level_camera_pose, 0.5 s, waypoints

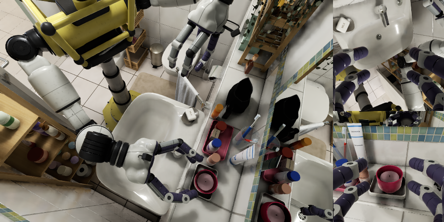R 95 652 65, 94 25 -23, -24 1 -97, 89, tips 29 -57 235, 29 58 235, -29 58 234, -29 -58 234. L 88 549 470, -36 85 -39, -57 -53 -63, 88, tips 30 57 234, 29 -57 235, -29 -57 235, -29 57 235. Camera 1902, 1 90 43, 100 -1 0
R524663266594525477476501403089t500500500i500500500m500500500r500500500 L522637367464585461443447437088t500500500i500500500m500500500r500500500

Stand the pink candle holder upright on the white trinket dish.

R513655270592526469468501405090 Lm500499500r500501500
